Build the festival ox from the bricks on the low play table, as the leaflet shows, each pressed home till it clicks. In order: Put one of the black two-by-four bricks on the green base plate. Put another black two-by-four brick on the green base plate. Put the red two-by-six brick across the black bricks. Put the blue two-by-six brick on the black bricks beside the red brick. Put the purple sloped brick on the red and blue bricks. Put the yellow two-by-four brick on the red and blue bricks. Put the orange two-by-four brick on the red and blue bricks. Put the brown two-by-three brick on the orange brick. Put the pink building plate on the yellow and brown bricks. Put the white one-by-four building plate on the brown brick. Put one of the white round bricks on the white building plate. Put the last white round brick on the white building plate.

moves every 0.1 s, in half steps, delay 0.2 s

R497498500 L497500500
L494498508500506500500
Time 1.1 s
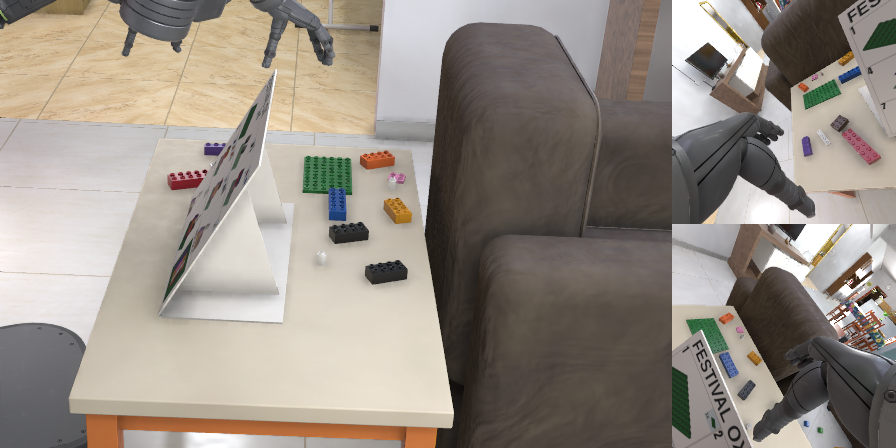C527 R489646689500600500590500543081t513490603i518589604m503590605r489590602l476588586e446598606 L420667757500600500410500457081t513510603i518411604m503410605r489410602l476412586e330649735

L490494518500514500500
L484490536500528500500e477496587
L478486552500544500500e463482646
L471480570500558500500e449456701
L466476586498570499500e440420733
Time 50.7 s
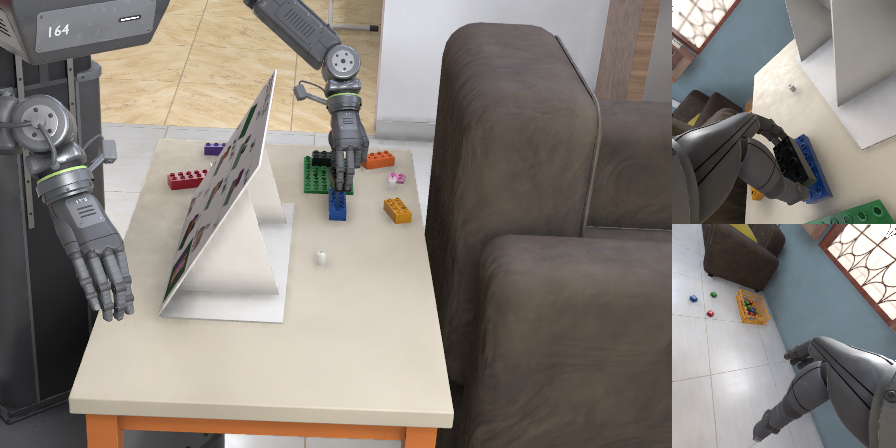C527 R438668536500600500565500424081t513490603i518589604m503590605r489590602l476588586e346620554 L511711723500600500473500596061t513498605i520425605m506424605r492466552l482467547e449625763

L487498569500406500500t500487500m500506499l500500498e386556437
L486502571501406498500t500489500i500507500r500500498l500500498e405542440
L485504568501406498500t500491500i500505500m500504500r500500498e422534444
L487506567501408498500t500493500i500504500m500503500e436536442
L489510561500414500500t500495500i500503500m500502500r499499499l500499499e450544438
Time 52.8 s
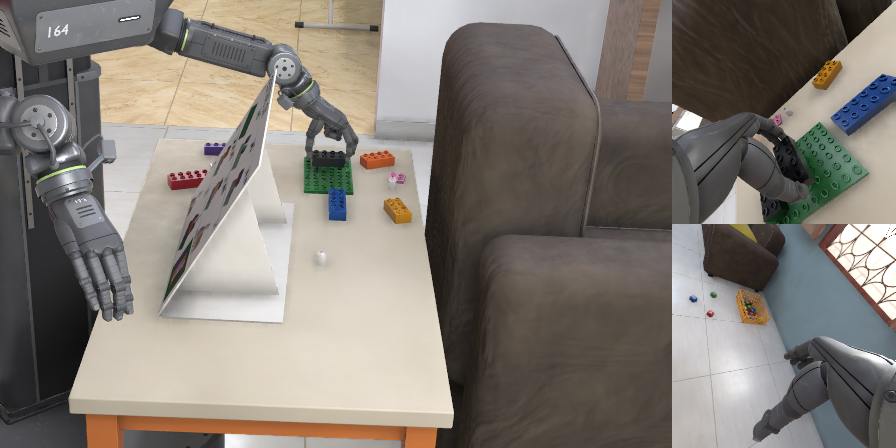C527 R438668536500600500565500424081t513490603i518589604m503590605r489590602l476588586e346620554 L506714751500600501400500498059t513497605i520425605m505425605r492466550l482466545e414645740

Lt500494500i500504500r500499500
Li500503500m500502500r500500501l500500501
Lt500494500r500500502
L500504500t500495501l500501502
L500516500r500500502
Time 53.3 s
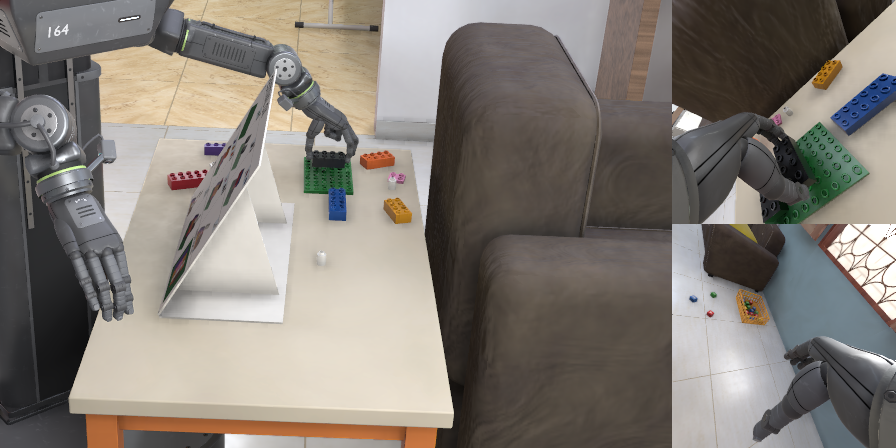C527 R438668536500600500565500424081t513490603i518589604m503590605r489590602l476588586e346620554 L506714751500600501400500498060t513498604i520425605m505425605r492465548l482465544e414645740

L500524500t500496500i500502500
L500530500t501492500i499504501m500503500
L500528500t501487500i499506501m500505500r500500499l501500499
L500522500i499507500r500500498l501499498
L500514500m500505499
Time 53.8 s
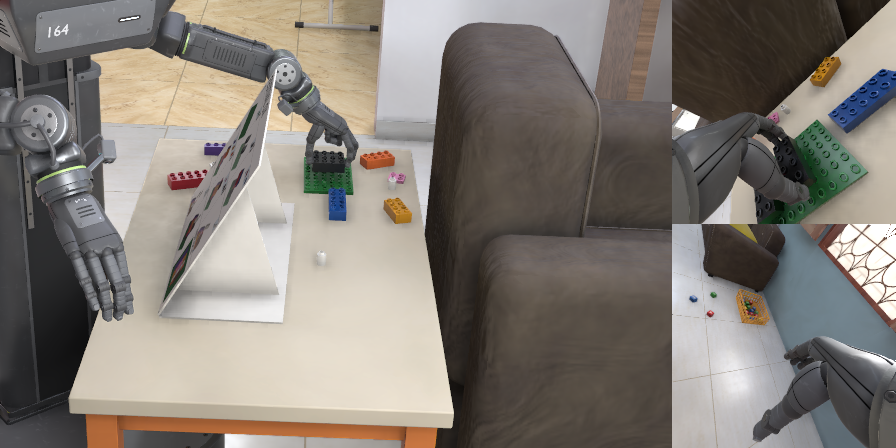C527 R438668536500600500565500424081t513490603i518589604m503590605r489590602l476588586e346620554 L506717751500600501400500498060t513498604i520425605m505425605r492465551l482466546e415646739

Lt500489500r500500498
Li500506500l500499499
L499502502t500491500i500505500m500504500r499499498
Lt500492500m500503500
Li500504500r500499500
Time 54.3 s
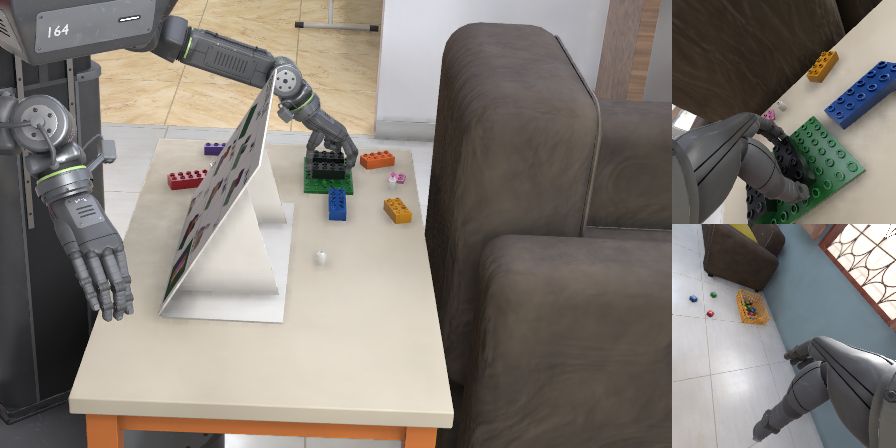C527 R438668536500600500565500424081t513490603i518589604m503590605r489590602l476588586e346620554 L506720751500600501400500498059t513497605i520425605m505425605r492465548l482465544e416647739

Lt500493500r500500501l500501501
Lt500485499i499508500m500507499r500500502
Lt501473497i499514499m500512498
Lt502465494i499518499m499517497r500500499
Lt502465494i499518499l500500499
Lt502464493i499520498m499518497
Lr500499499l500499499
L502504501
L502508501
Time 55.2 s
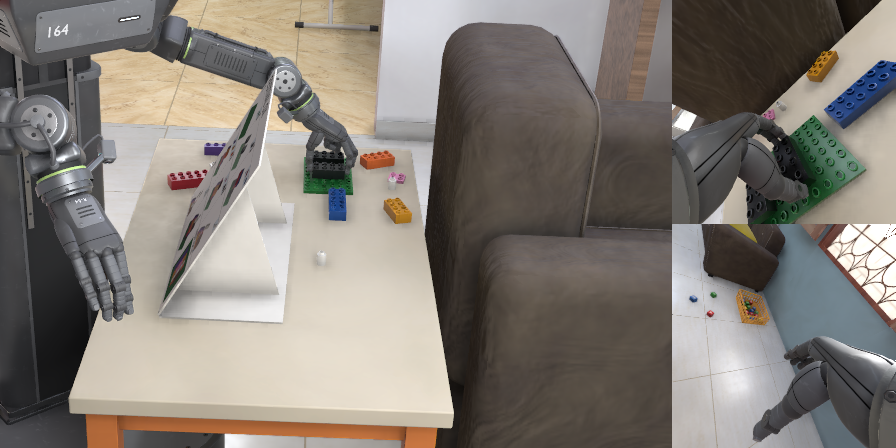C527 R438668536500600500565500424081t513490603i518589604m503590605r489590602l476588586e346620554 L506720751500600501400500498058t513496605i520426605m505426605r492464548l481465543e416647739

L500512500
L499518502
L499524502
L499528502
L499528502
hold
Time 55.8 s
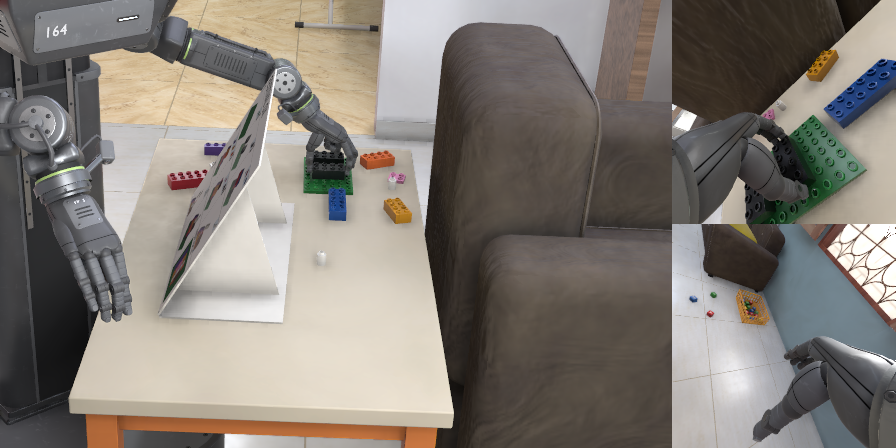C527 R437668535500600500565500424081t513490603i518589604m503590605r489590602l476588586e346620554 L506721751500600501400500498058t513497604i520427605m505426605r492464547l481465543e417648739

L499522502
hold
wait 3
L499508502t501481499i499509500m500508499
L499500502t500499500i500500501m500501500
L499498502t500501500i500499500m500499500
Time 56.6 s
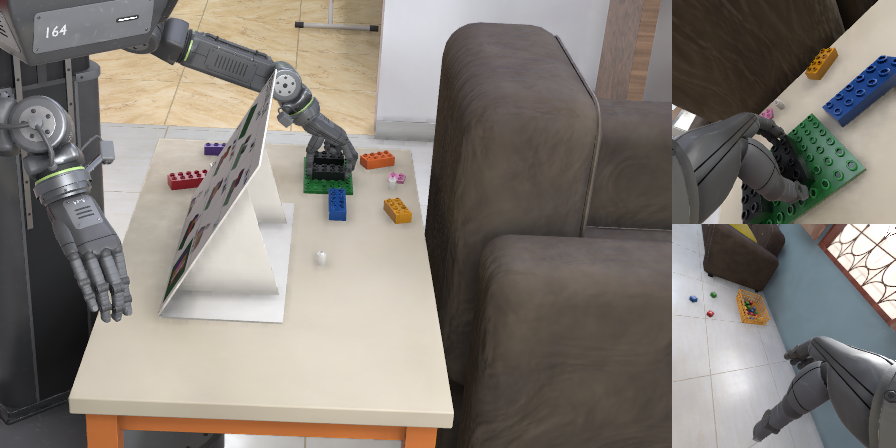C527 R437668535500600500565500424081t513490603i518589604m503590605r489590602l476588586e347620554 L506722751501600501400501498058t513497604i520427605m505427604r492464547l481465543e418648739

L499496502t500501500i500499500m500499500
Lt500501500i500498500m500498500
L499494502t500502500i500498500m500498500
L500488500t500506500i500493500m500492501r500502502l501502502
L500478500t500507500i500492500m500492501r500501503l500501502
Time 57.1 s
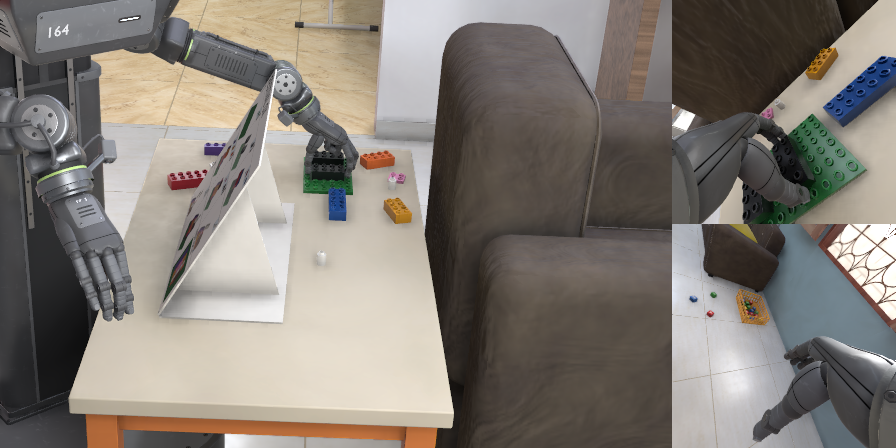C527 R438667536500600500565500424081t513490603i518589604m503590605r489590602l476588586e346620554 L506722751500600501400500498063t513500604i520424605m505424604r492464547l481465543e417648739

L500460500t500504500r500501505l500501505
L499446502r500501503l500500503
L499436502r500500502
L499438502r500500502l500500501
L500450500
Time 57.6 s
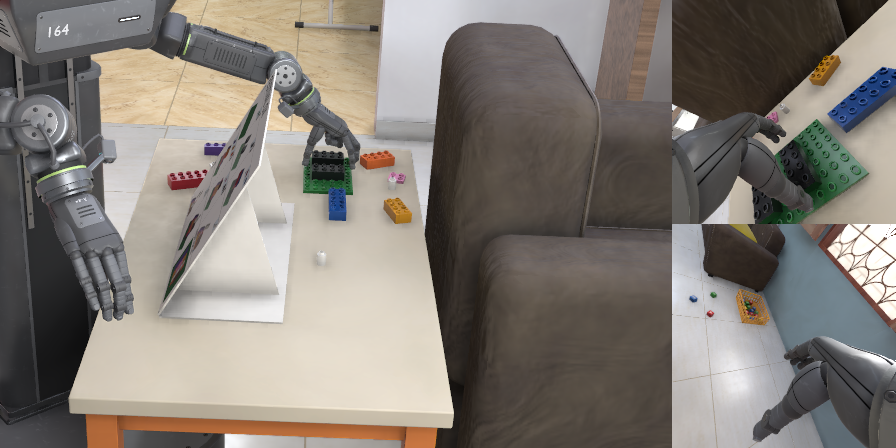C527 R438667536500600500565500424081t513490603i518589604m503590605r489590602l476588586e346620554 L506716751500600501400500498078t512507604i520416605m505416605r492465552l482466547e415646740

L500464500r500500502l500500501
L500478500
Ll501500501
Lr500501501
hold
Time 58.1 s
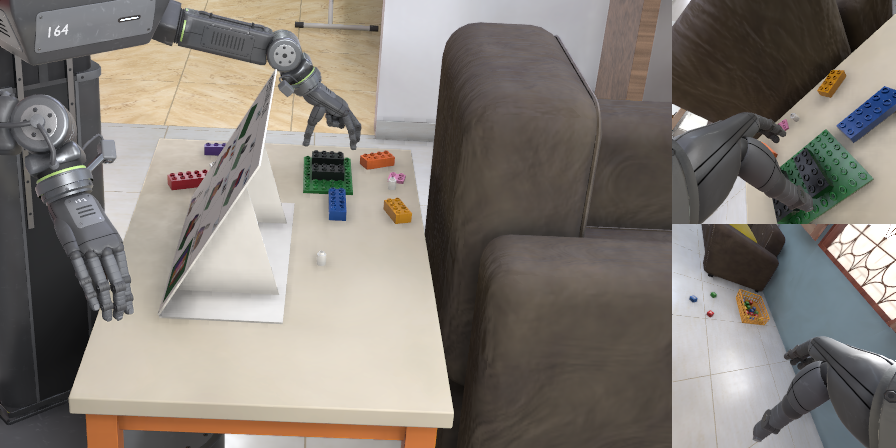C527 R438667536500600500565500424081t513490603i518589604m503590605r489590602l476588586e346620554 L506707751500600501400500498078t512506604i520416605m505416605r492465554l481466548e413642742

Ll500501501
hold
B500500501
B498499509
B495498524
B492496541
L499500502 B490494554
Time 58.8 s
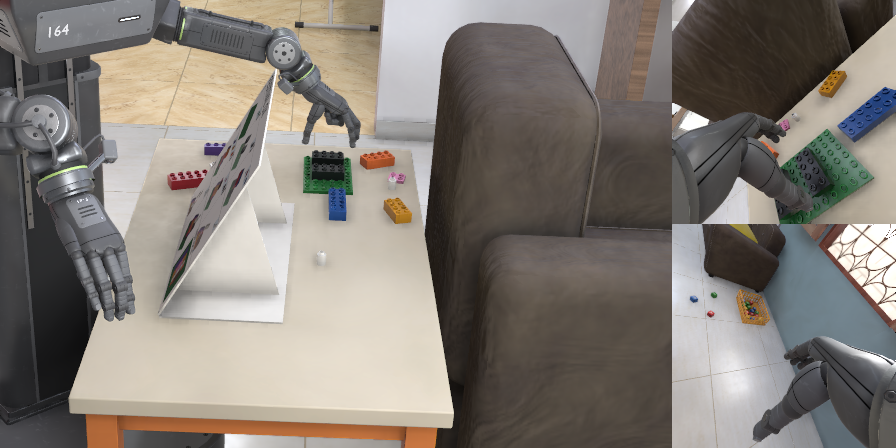C527 R439668536500600500565500424081t513490603i518589604m503590605r489590602l476588586e347620554 L505706752500600501400500497078t512506604i520416605m505416605r492466556l482467550e412642742

B489493563
B488493566
B488494565
B489494559
B491495548
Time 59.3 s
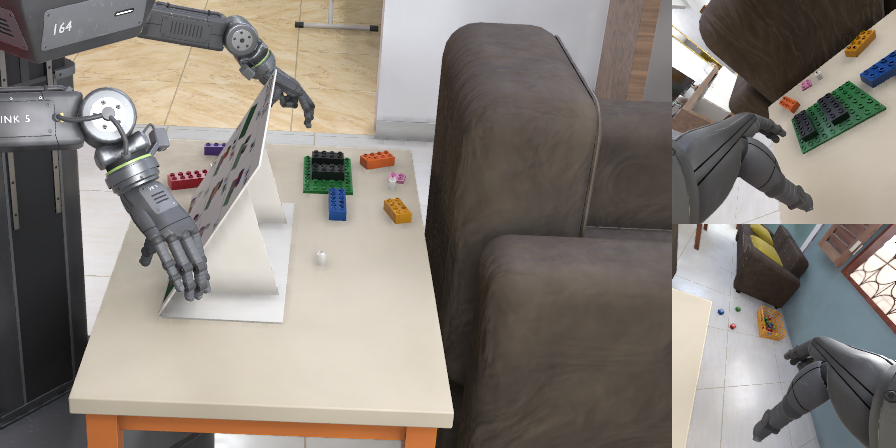C527 R459667549500600500579500439081t513490603i518589604m503590605r489590602l476588586e366620548 L481706774500600501403500477078t512506604i520416605m505416605r492466556l482467550e391642745

B494497534
B497499517
hold
hold
hold
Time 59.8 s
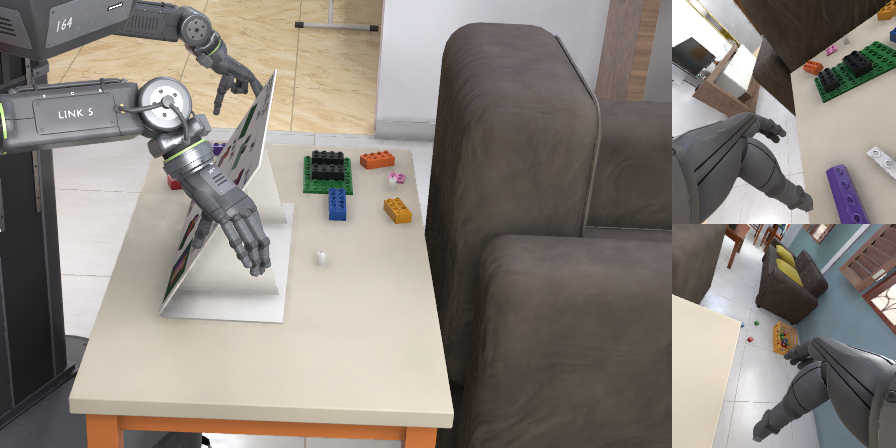C527 R473667562500600500588500453081t513490603i518589604m503590605r489590602l476588586e382620547 L459706788500600500408500462078t512506604i520416605m505416605r492466556l482467550e375642745

hold
L496494492500508500500t500498500i500502500m500501500
L492490481500518500500t500494500i500506500m500507500
L487490466500532500500t500494500m500510500
L481494451500546500500t500494500i500505500m500505500
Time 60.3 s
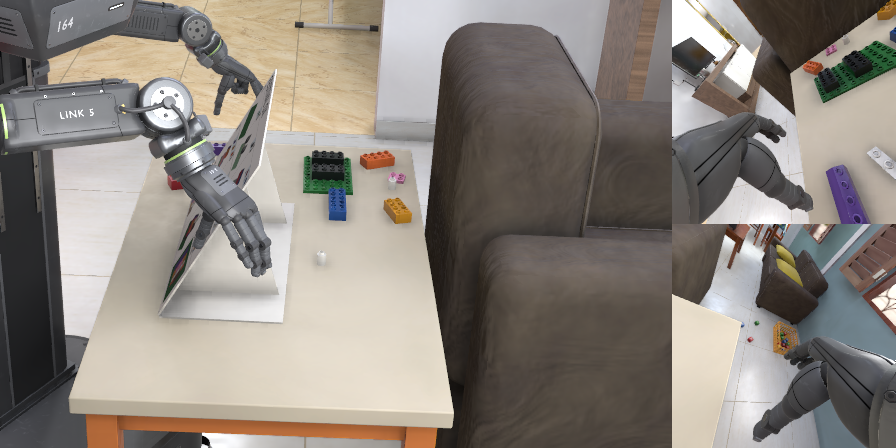C527 R473667562500600500588500452081t513490603i518589604m503590605r489590602l476588586e381620547 L459706787500600500407500463077t513506604i520416605m505416605r492466556l482467550e375642745

L475500436498562499500t500494500i500505500m500504500e476444527
L470506423497572500500t500491501i500505501m500503500r500500499e479466506
L468510416497578500500t500497500i500502500m500502500r500499500e485484493
L467514414498582499500i500501500r500499500e490488497
L469516412498584499500r500500501e495486506
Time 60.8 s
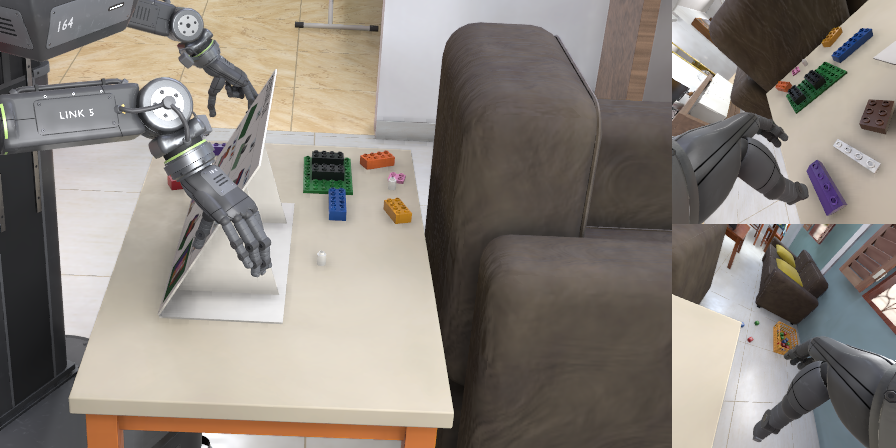C527 R473668562500600500588500452081t513490603i518589604m503590605r489590602l476588586e381620547 L455706777499600501400499494057t513495605i520425605m505426605r492466555l482467550e371633749

L469518412498586499500t500501500e501486514
L469520412498586499500e506492515
L467524411497584500500e510498516
L466526412497584500500
L467526414497582500500
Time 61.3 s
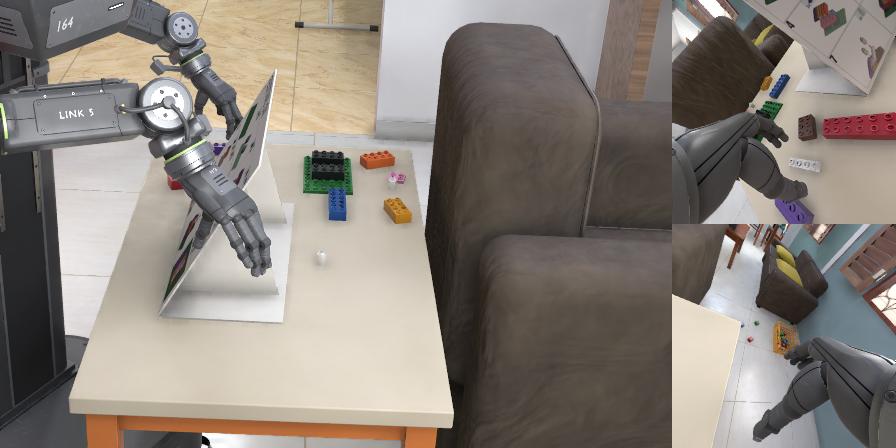C527 R473667562500600500588500452081t513490603i518589604m503590605r489590602l476588586e381620547 L449709760500600501413499549056t513495604i520426605m505426605r492466556l482467550e370631750

L470526423497574500500
L475526433497564500500
L479526449499548502500
L485522464499536502500
L491516480
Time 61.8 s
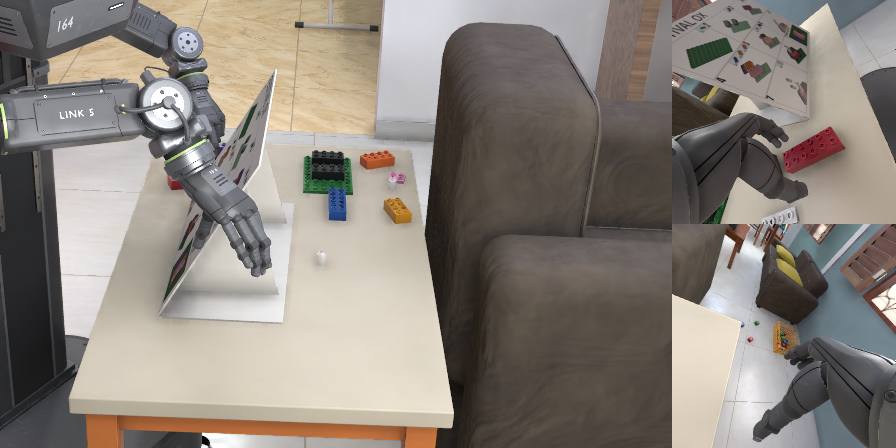C527 R473668562500600500588500452081t513490603i518589604m503590605r489590602l476588586e381620547 L443714744500600500449500586056t513495604i520426605m505426605r492466556l482467550e373631754

hold
hold
hold
hold
L500520500t500497500i500502500m500503500
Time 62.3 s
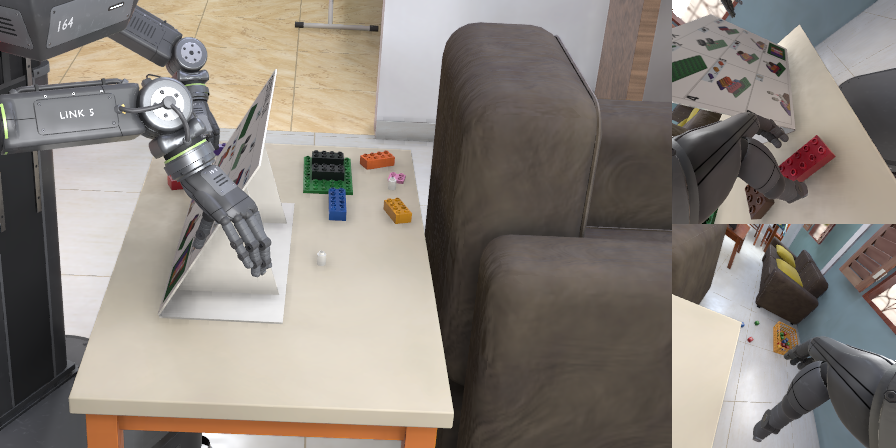C527 R473668562500600500588500452081t513490603i518589604m503590605r489590602l476588586e381620547 L441717739500600500463500593056t513495604i520426605m505426605r492466556l482467550e375632755

L502538501500500497500t500492500i500508500m500508500
L502542501t500488500i500511500m500512500
L500532500t500489500i500512500m500512500
L500518500t500497500i500501500m500502500r500500499
Lt501486497i499506499m500506498r500500498l500500499
Lt500498500i500503500m500502500r500500499l501500500
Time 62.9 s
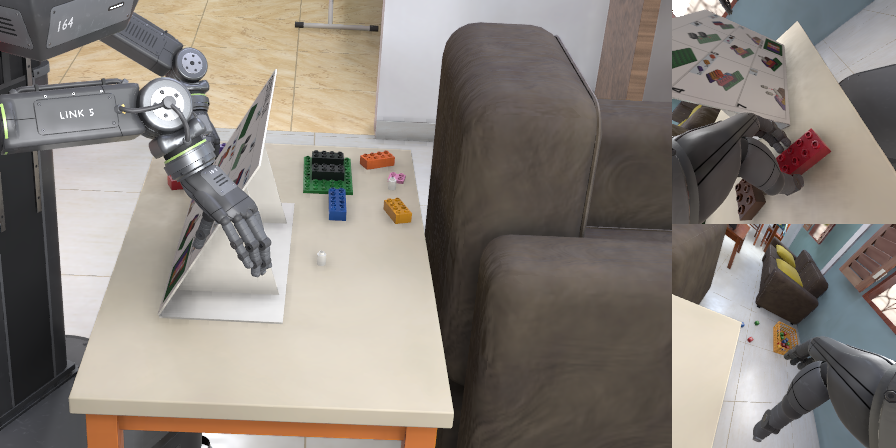C527 R473668562500600500588500452081t513490603i518589604m503590605r489590602l476588586e381620547 L442723739501600500463501593034t513484605i520437606m505438605r492466556l482467550e377636754

Lt500495499i500505499m500504499
Lt501486496i499509498m500509497r500500498l500499498
Lt502478493i499511497m500511496l500500498
L500498500t501482495i499508498m500508497r500500497l500500498
L500488500t501484496i499509498m500509498l501500498
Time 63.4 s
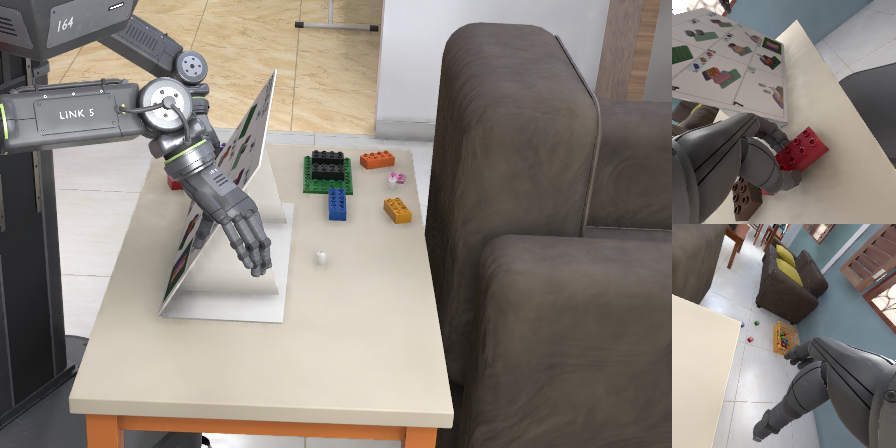C527 R473668562500600500588500452081t513490603i518589604m503590605r489590602l476588586e381620547 L442724739501600500463500593028t513481604i520441605m505441605r492466554l482467549e377636754

L502478501t501485497r500500498
L507466504500496500500t501487497i499507499m500508498r500500498l500500498
L519460508500488500500t501489497i500506499m499506498r500500498l500500498
L543456514500474500500t500491498i500504500m499505499r500500498
L567456522500462500500t500492499m500504499r500499498l500499498
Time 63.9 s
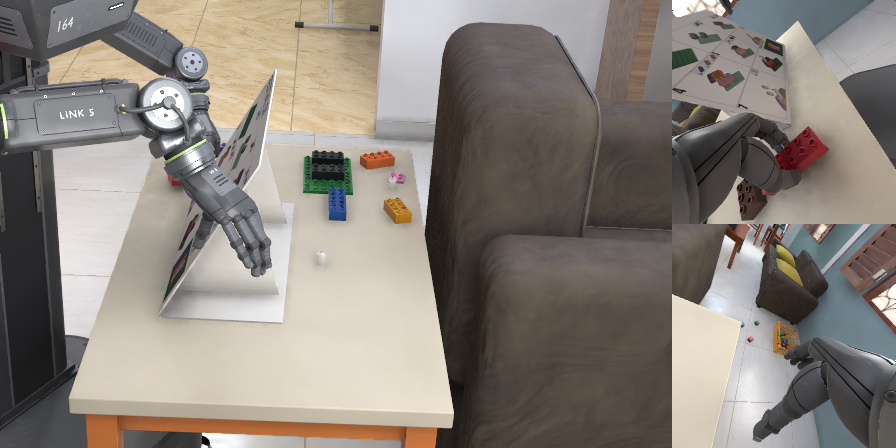C527 R473668562500600500588500452081t513490603i518589604m503590605r489590602l476588586e381620547 L442721739501600500463500593027t513481604i520441605m506441605r492466551l483467546e376635755

L591460531500448500500t500493499i500503499m500503499
L610466536500436500500t500494499
L622474541500430500500t500495499i500501499m500502499r499499500l500499500e539552491
L628480540500426500500t500496499r499499501l500500501
L629486541500424500500t501493499i499502500m500503499
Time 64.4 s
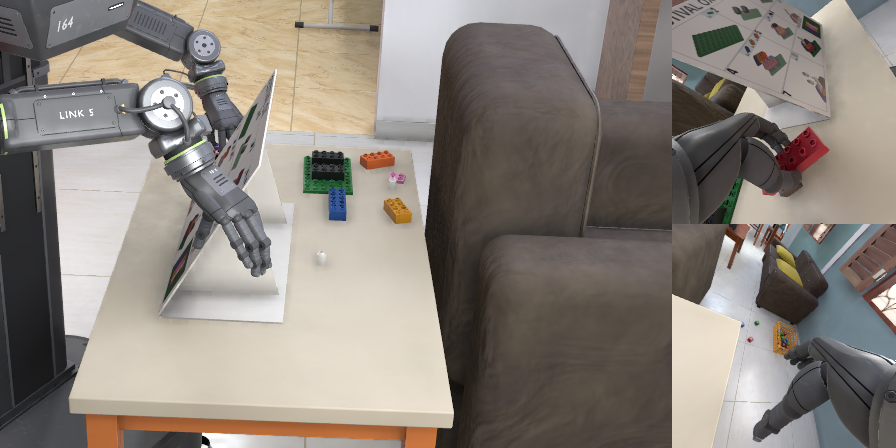C527 R473668562500600500588500452081t513490603i518589604m503590605r489590602l476588586e381620547 L455713744500600500439500580028t513481604i520441605m505441605r492466548l482466543e378636756

L631492543501424498500t501491498i499504500m500505499
L631498543501424498500t501489497i499505499m500506498r500499499l500500499e575572479
L628502543501426498500t501489498l500499499e583568481
L618506540501432498500t500490498i500506499r500499498e585560482
L604510534501440498500e578546487
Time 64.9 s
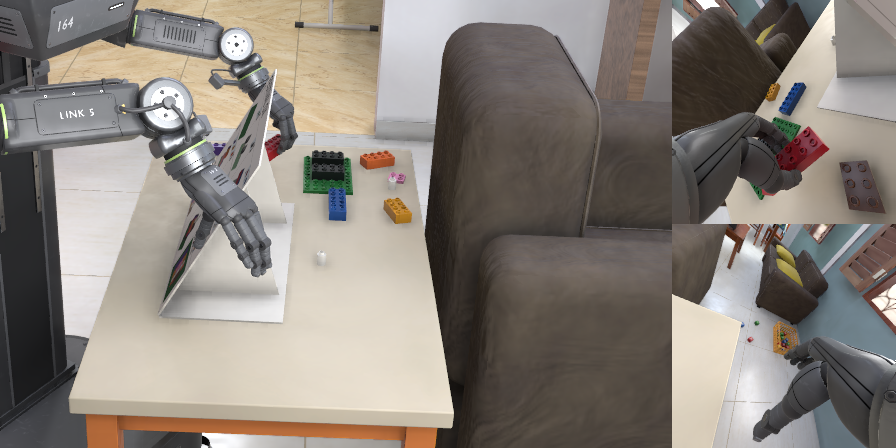C527 R473668562500600500588500452081t513490603i518589604m503590605r489590602l476588586e381620547 L481710752499600500408499540028t513481604i520440605m505441605r491464549l482466544e390649753

L579514526501452498500e565536487
L554516519501466498500t501491498i499505499m500505499
L531514510i499504499
Lt501492499
Lm499504499
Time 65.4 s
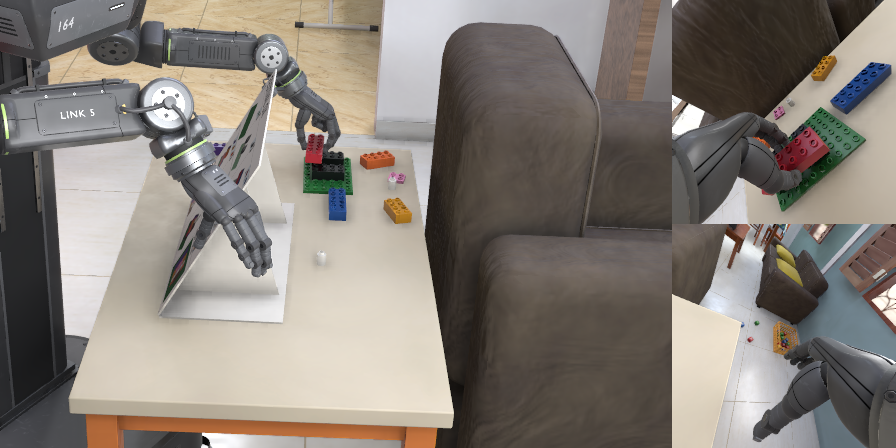C527 R473668562500600500588500452081t513490603i518589604m503590605r489590602l476588586e381620547 L500713758499600499400499502028t513481604i520441605m506441605r491464547l481465543e405658750

Lt500493499r500501500
Li500503500r500501501
Lt500493499m500503499l501501501
L499500502t500494499
L499504504t500495499i500502499r500500501
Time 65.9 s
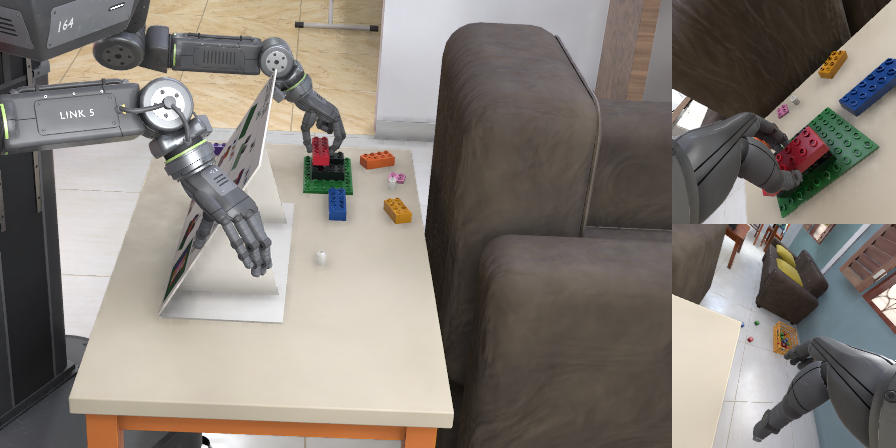C527 R473668562500600500588500452081t513490603i518589604m503590605r489590602l476588586e381620547 L502714758500600500400500499028t513482605i520441605m505441605r491464548l481465543e406660749

L499508507r500500501l500500501
L501512506500502500500t500496499m500502499r500501502l500500502
L500512503t500493499m500503500
L499510502t500491498i500503499m500504499
L499506502t500489498i499505500m500505499r500499498l500500499
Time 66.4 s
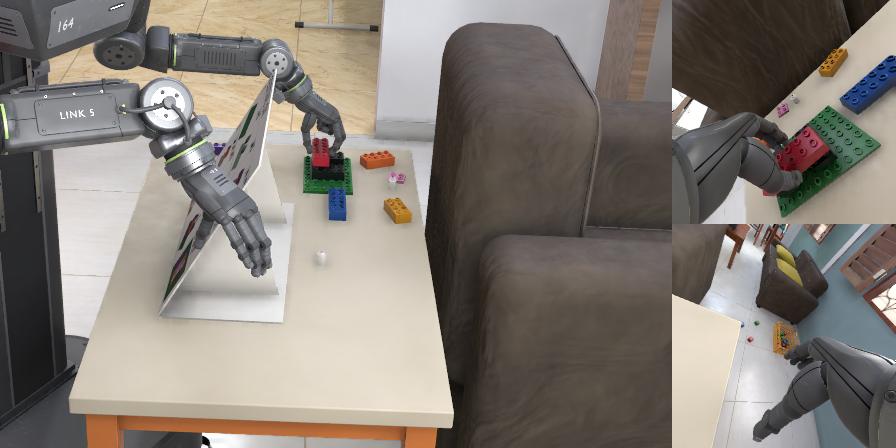C527 R473668562500600500588500452081t513490603i518589604m503590605r489590602l476588586e381620547 L502715759500600500400500499029t513482604i520441605m505441605r491465550l482466545e407660749

L499504502
Lt500491498l500499498
Lt500492499i500504499m500504499r500499498
Lt500494499i500503499r500500499
Lt500496499i500502499m500503499r500500501l501501501
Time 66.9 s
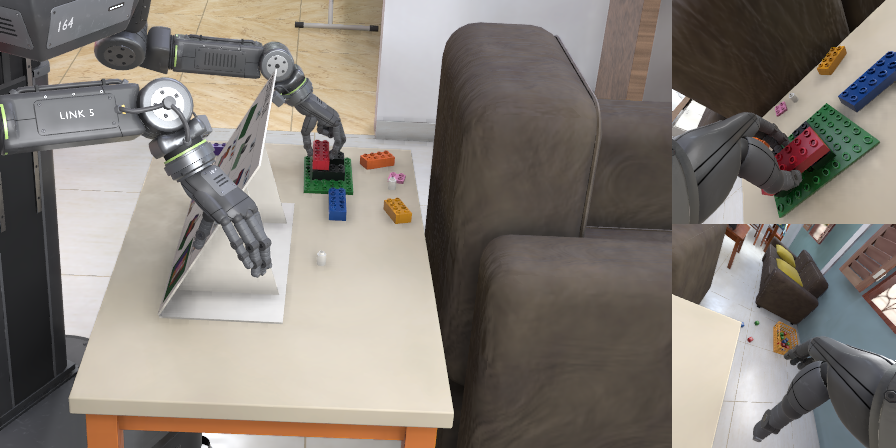C527 R473668562500600500588500452081t513490603i518589604m503590605r489590602l476588586e381620547 L502716759500600500400500500028t513481604i520441606m505441605r492464548l481465544e407660749

Lr500501502
Lt501492499r500501503l501501502
L499500502500498500500t502482496i499507499m500508498
Lt503472490i498513496m499513495r500499500
Lt503468487i498516495m499516493r500499498l500499499
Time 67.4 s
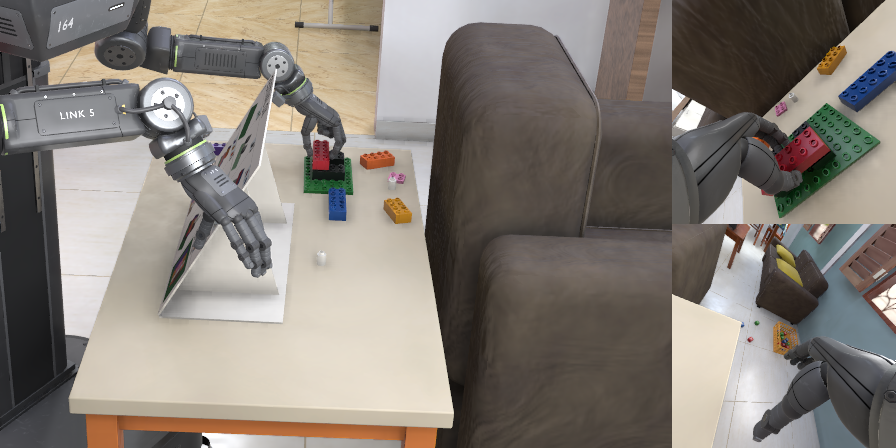C527 R473668562500600500588500452081t513490603i518589604m503590605r489590602l476588586e381620547 L502716759500600500400500500028t513482604i520441605m505441605r492465550l482466545e407660749

Lt503468487i498516495l500500498
L499504502r500500498l500500498
L499510502r500499498l500499498
L499516502l500499499
L499522502
L499526502
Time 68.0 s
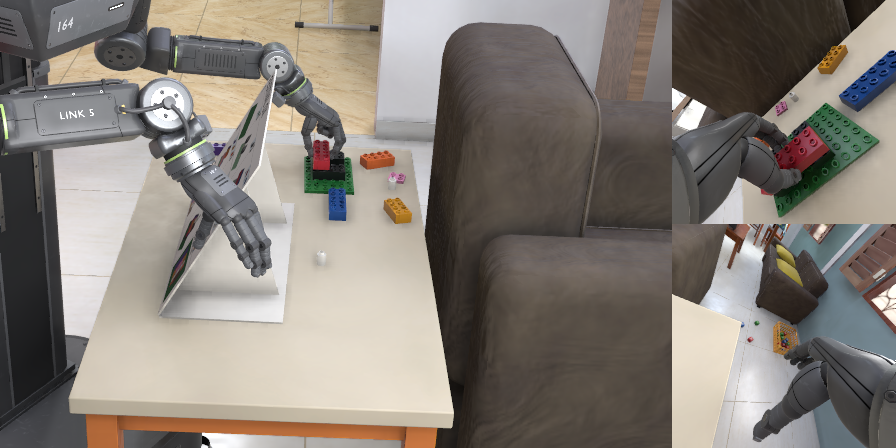C527 R473668562500600500588500452081t513490603i518589604m503590605r489590602l476588586e381620547 L502716759500600500400500499026t513480604i519442605m505442605r492464548l482465543e407660749

L499530502
L499530502
hold
hold
hold
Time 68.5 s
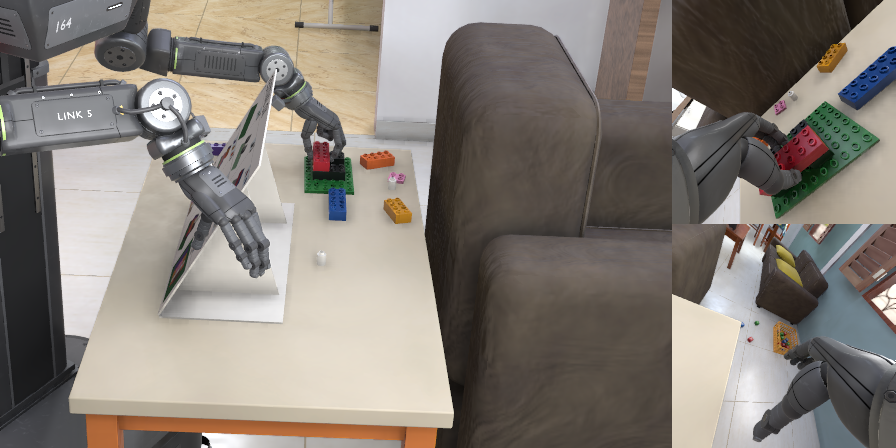C527 R473668562500600500588500452081t513490603i518589604m503590605r489590602l476588586e381620547 L503718759500600500400500499025t513481604i519443605m505443604r492464547l482465543e408660749

L496510502t502475492i499512497m500511497
L496500502t501491498i500504499m500504499
L496498502t500501500i500499500m499500500
L497498500t500501500i500499500m500499500
L497498500t500502500i500499500m500499500
L497494500t500502500i500498500m500498500
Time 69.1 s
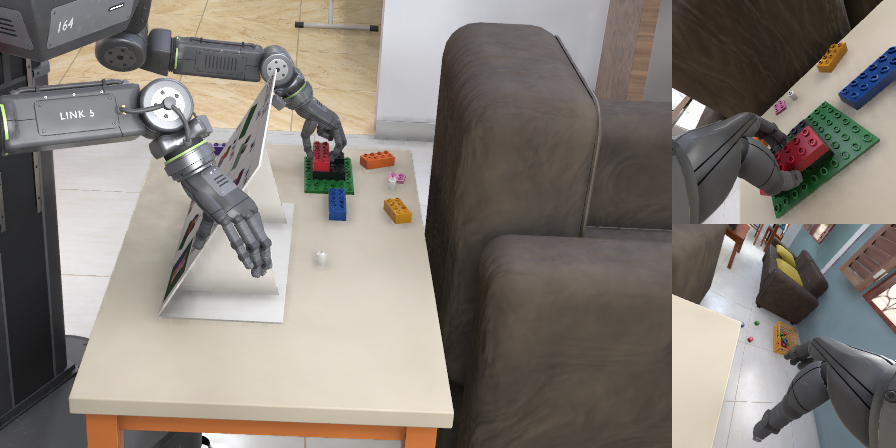C527 R473668562500600500588500452081t513490603i518589604m503590605r489590602l476588586e381620547 L503718759500600500400500499029t513483604i520441605m505441604r492464547l482465543e407660749

L498486499t500506500i500494500m500495500r500501501l500501501
L500478497500504500500t500507500i500491500m500491501r500500503l500501503
L502470491500510500500i500494500m500493501r500501504
L504464483500520500500t500502500l501502503
L505464468500538500500r500502504l501501504
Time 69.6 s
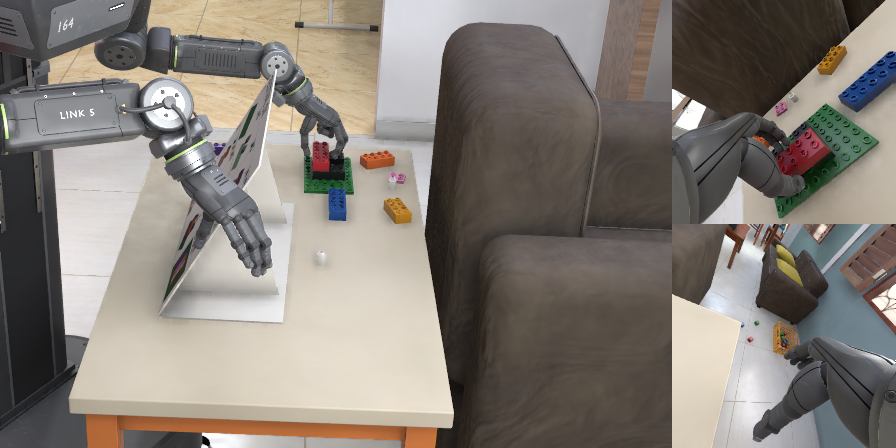C527 R473668562500600500588500452081t513490603i518589604m503590605r489590602l476588586e381620547 L502716759499600500400499500043t513489604i520433605m505434605r492464549l482466545e407660749

L508466452500554500500
L511474436500572500500r500501503
L513484428500582500500l500500501e549462563
L515494422497590500500e564466558
L515504419497592500500
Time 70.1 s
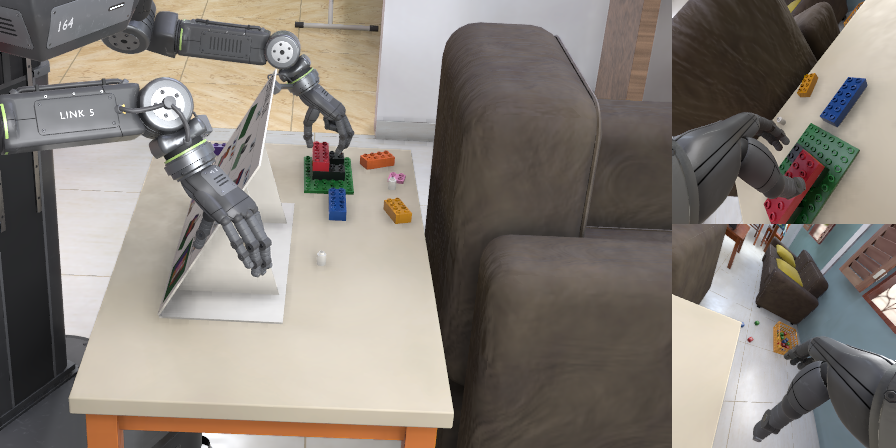C527 R473668562500600500588500452081t513490603i518589604m503590605r489590602l476588586e381620547 L504709751500600501405499531046t513490604i520432605m505432605r492466555l482467549e409655758

L515510419497594500500
L515514419498594499500
L515518419498594499500
L516522420498592499500
L514524426497586500500
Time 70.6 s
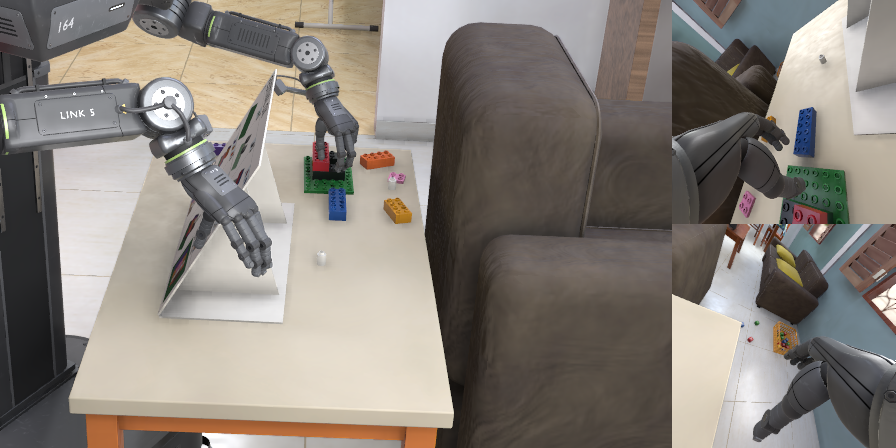C527 R473667562500600500588500452081t513490603i518589604m503590605r489590602l476588586e381620547 L507711735500600501442499581046t513490604i520432605m505432605r492466555l482467550e424649767

L514524436499576502500
L509522451500558500500
L507520467500542500500
L504512480498524499500
L500506490
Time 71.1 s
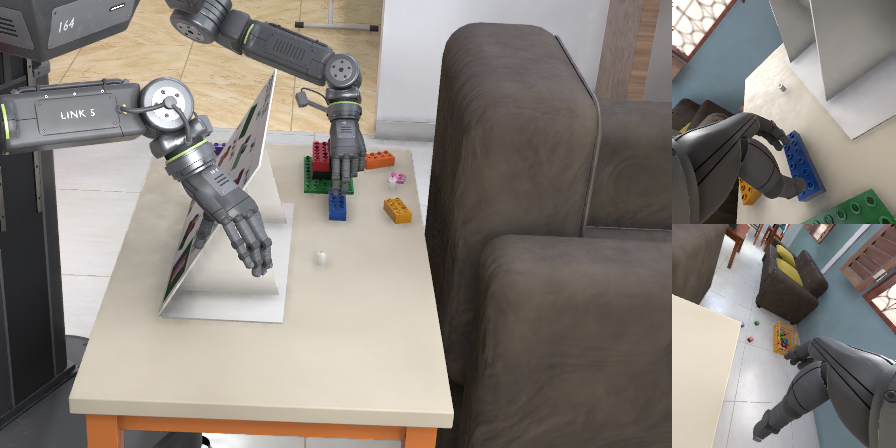C527 R474668562500600500588500452081t513490603i518589604m503590605r489590602l476588586e381620547 L510716721500600501491499600046t513490604i520432605m505432605r492466555l482467550e442650764

hold
L498500499500502500500
hold
hold
Li500499500
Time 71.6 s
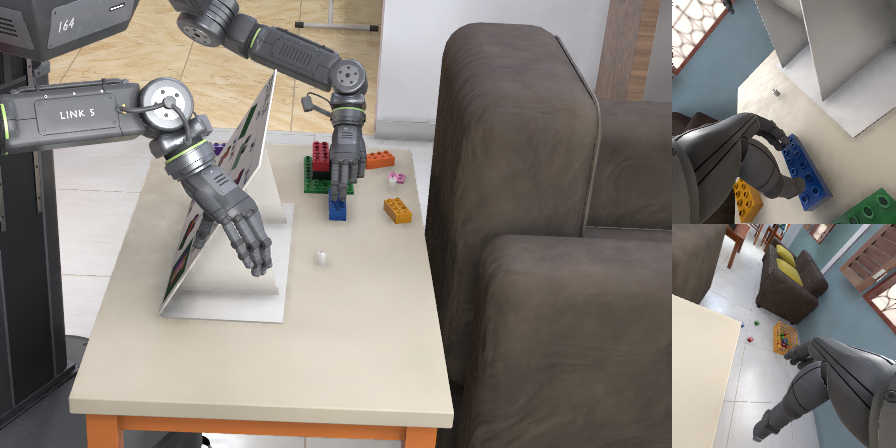C527 R473668562500600500588500452081t513490603i518589604m503590605r489590602l476588586e381620547 L511717719500600500498500600046t513490604i520432605m505432605r492466555l482467550e446651762

Lt500505501i500493500m500497500r500500501
Lt500518500i500479497m500486499r499499513l500501504
Lt499530493i499469491m499471494r497481535l499495524
Lt499530488i498471488m498465488r496445538l495466538
Lt500523485i498480489r497431519l492433518
Li499488492r500448499l491437496
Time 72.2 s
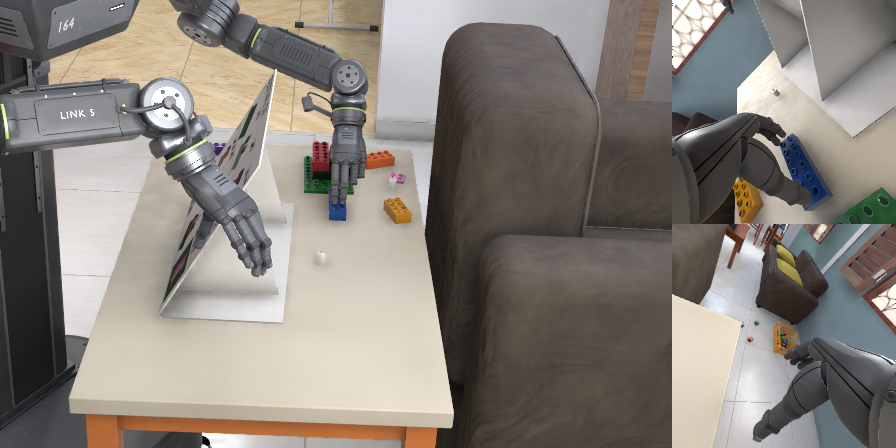C527 R473668562500600500588500452081t513490603i518589604m503590605r489590602l476588586e381620547 L511717719500600500499500600081t513508604i519412602m505417604r491464572l483468558e446651762

Lm500494496r502477493l497462482
Lt500502498i500498498r501488494l500488490
Lt500498503i500503503m500503503r501499501l503501501
Lt500492507i500509508m500510508r500508506l503509508
L498502499t500489508i500512509m500512508r500511508
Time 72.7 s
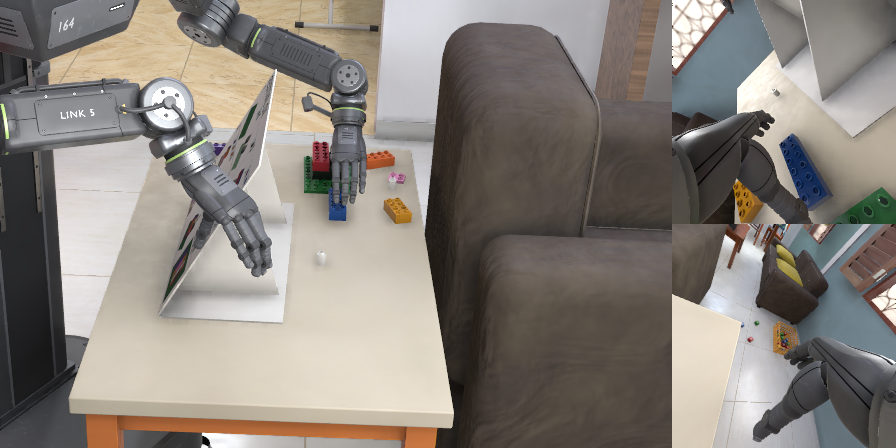C527 R473668562500600500588500452081t513490603i518589604m503590605r489590602l476588586e381620547 L511717719500600500499500600081t513531589i518390590m503390592r489394591l473397572e446651762

L498504499t500490507i500507505m500506504r500505504l501502502
L497506500t500495504i500504502m500501500r500503502l500501502
L499514502t500496501i500507503m500503501r500501501
L497522500t500504497i500502501m500502501
L498528499t500500499
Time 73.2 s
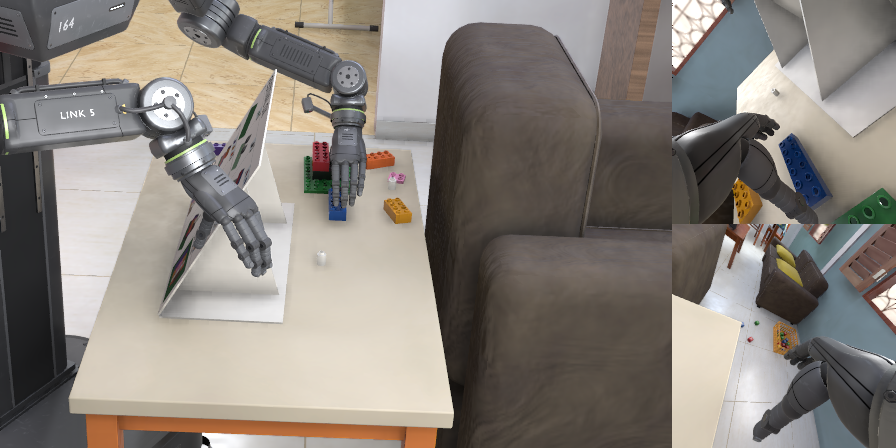C527 R473668562500600500588500452081t513490603i518589604m503590605r489590602l476588586e381620547 L511718719500600500499500600081t513519599i518401598m503401600r490401597l476404579e446651762

L498528499t500494502i500502501m500501500
L499524502t500501500i500499500m500500501
L499518502t500499501i500501501m500501501
L499512502t500492503i500505502m500504501
Lt500500501i500499500m500500499
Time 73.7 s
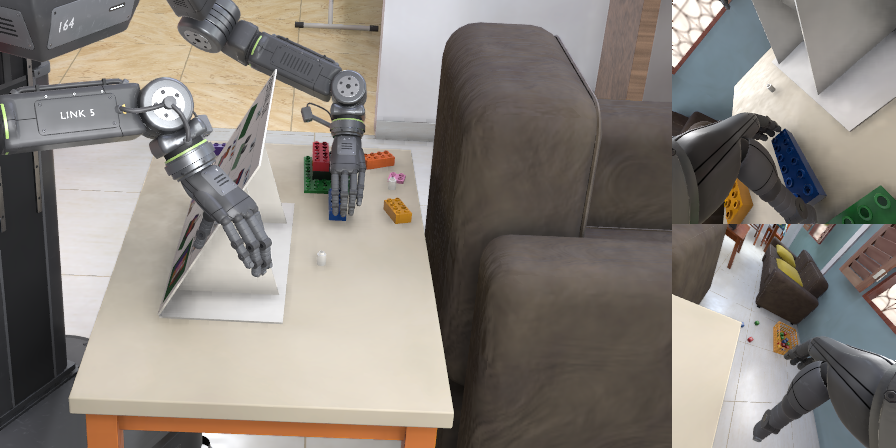C527 R473668562500600500588500452081t513490603i518589604m503590605r489590602l476588586e381620547 L511723719500600500498500600081t513516599i518405600m503403601r490402598l476405581e446653759

Lt500503499i500498499m500499500
Li500497498
Li500499499m500499500
hold
hold
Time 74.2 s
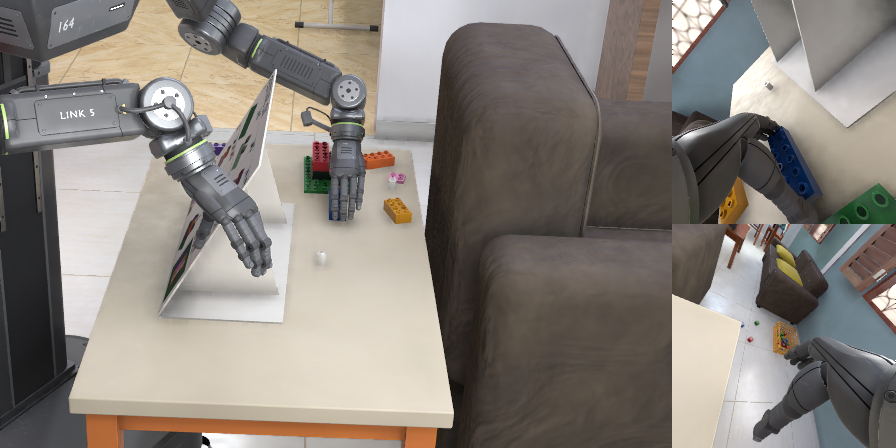C527 R473668562500600500588500452081t513490603i518589604m503590605r489590602l476588586e381620547 L511725719500600500499500600081t513518600i518404600m503403601r490402598l476405581e447653758

hold
L497498500
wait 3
Lt500494503i500505503m500505503r500506503l500506504
hold
Li500505503m500505503r500505503
Lt500496501i500503501m500501500r500505502l500503502
Lt500485504i500508503m500503500
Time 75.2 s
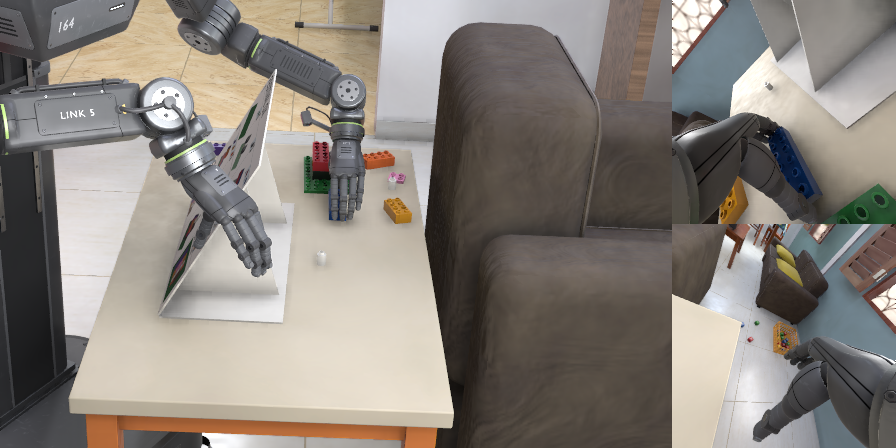C527 R473668562500600500588500452081t513490603i518589604m503590605r489590602l476588586e381620547 L510724719500600500499500600081t513515601i518406602m503407604r490407601l476411585e447653759

Lt500476504i500513503m500505500
Lm500506501
Li499514504m500508502r500501500l500501501
Lt501480503
Li499515505m500510502
Lt501481503
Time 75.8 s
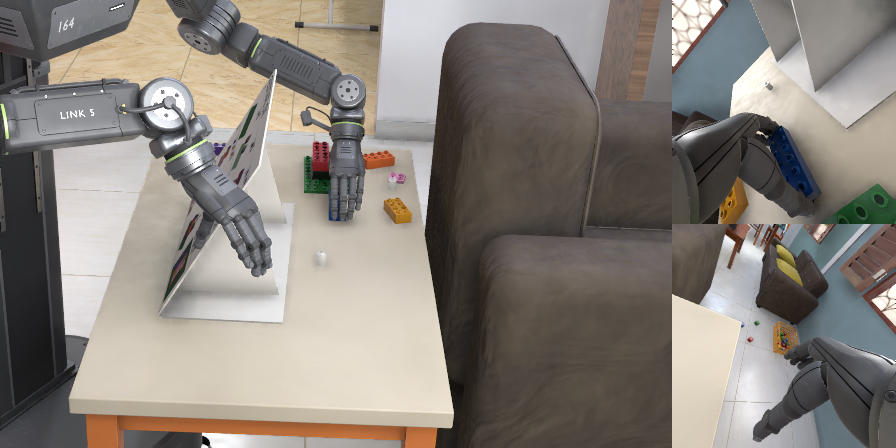C527 R473668562500600500588500452081t513490603i518589604m503590605r489590602l476588586e381620547 L510724719500600500498500600081t512510602i518406601m504407603r490412602l476413586e447653759

Lt501483503m500509501
Lt501484503i500513504
Lt500490502i500510503m500505501
Lt500494502i500508503m500504501
L499496502t500497500i500506502m500503500
L499486502t500498500i500505502
L498474506t500498500i500504501m500502500
L498464509t500495501i499507502m500504501
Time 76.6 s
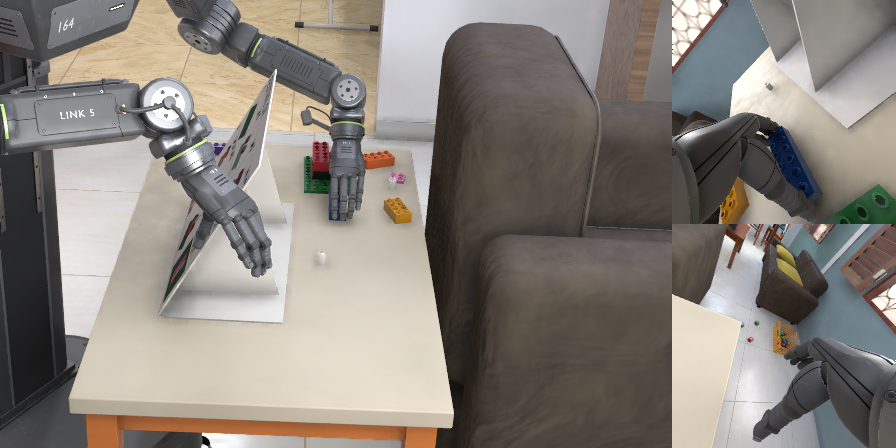C527 R473668562500600500588500452081t513490603i518589604m503590605r489590602l476588586e381620547 L510724719500600501499499600081t513513602i518406602m503407603r490412602l476414587e447653759

L498456522t500487503i499510503m500506501
L498448540t500479504i499513504m500508502
L499442567t500477504i500515505m500509502e495450550
L499440595t500478503e496436559
L500448619499498502500t500479503i500514504m500508501e500424562
